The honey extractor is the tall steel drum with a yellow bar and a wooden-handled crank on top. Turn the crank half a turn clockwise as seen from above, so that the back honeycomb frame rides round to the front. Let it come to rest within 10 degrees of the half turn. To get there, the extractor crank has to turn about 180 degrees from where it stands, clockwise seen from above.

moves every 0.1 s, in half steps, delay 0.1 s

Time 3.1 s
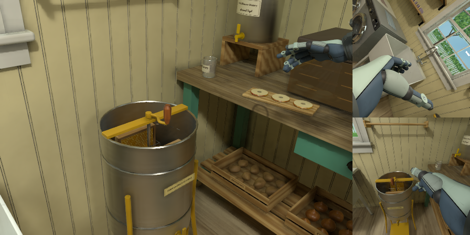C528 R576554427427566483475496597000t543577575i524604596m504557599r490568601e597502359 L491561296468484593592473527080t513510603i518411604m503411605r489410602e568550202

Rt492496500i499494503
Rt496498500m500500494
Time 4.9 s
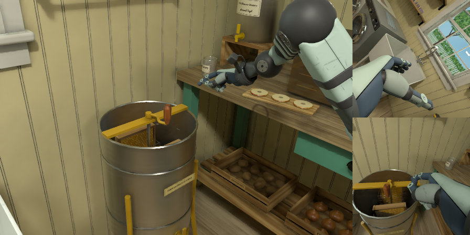C528 R527586463433574493485495599000t527566579i524592602m505534553r492531550e558521385 L491561296468484593592473527080t513510603i518411604m503411605r489410602e568550202

R453546514
R473528504502504498500
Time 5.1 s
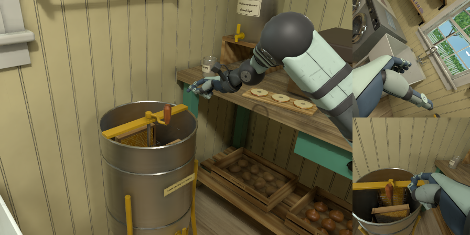C528 R519592466434575495486495599000t527566579i524592602m505534553r492531550e552528386 L490561297468484593592473527080t513510603i518411604m503411605r489410602e568550202

hold
R500498498500500500500
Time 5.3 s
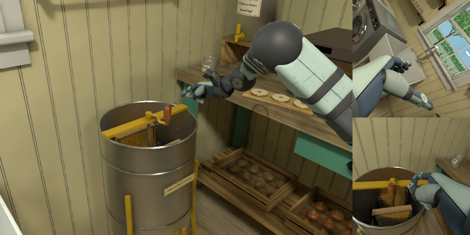C528 R515596467434575496487494599000t527566579i524592602m505534553r492531550e550531386 L490561297468484593592473527080t513510603i518411604m503411605r489410602e568550202

hold
hold
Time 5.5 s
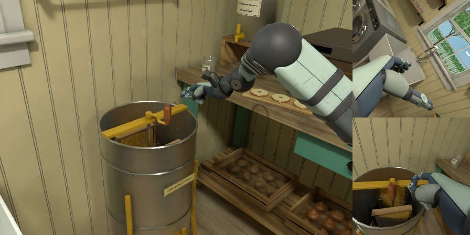C528 R515596467435575496488494599000t527566579i524592602m505534553r492531550e549531385 L491561296468484593592473527080t513510603i518411604m503411605r489410602e568550202

R498508502
R491522503
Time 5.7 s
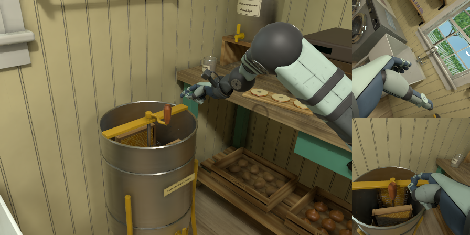C528 R515596467434575496487495599000t527566579i524592602m505534553r492531550e549531386 L491561296468484593592473527080t513510603i518411604m503411605r489410602e568550202

R484534501
R480538499
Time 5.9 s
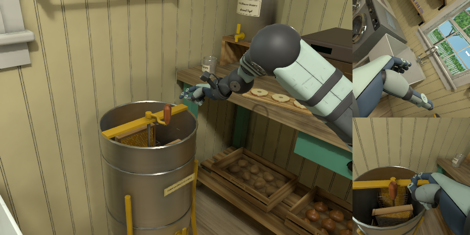C528 R514598467435576496487494599000t527566579i524592602m505534553r492531550e549532386 L491561296468484593592473527080t513510603i518411604m503411605r489410602e568550202

R481534495
R482526489
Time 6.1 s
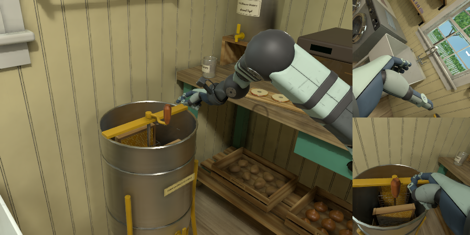C528 R511603467435576496487495599000t527566579i524592602m505534553r492531550e547535386 L491561296468484593592473527080t513510603i518411604m503411605r489410602e568550202

R484518485
R488508486
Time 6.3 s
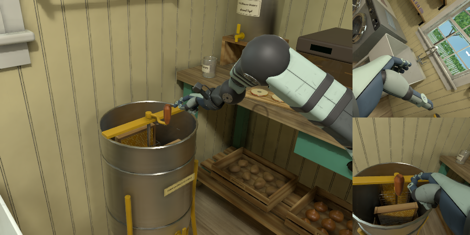C528 R509606466435575496487494599000t527566579i524592602m505534553r492531550e545537386 L491561297468484593592473527080t513510603i518411604m503411605r489410602e568550202

R490502486
R489500484
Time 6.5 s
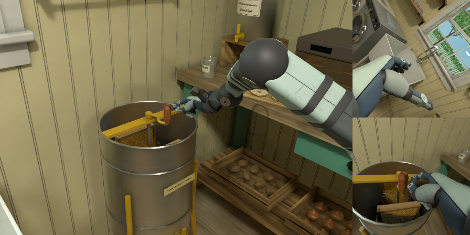C528 R508607465434575496487494599000t527566579i524592602m505534553r492531550e545538384 L491561296468484593592473527080t513510603i518411604m503411605r489410602e568550202

R483500479
R476498476e488510465
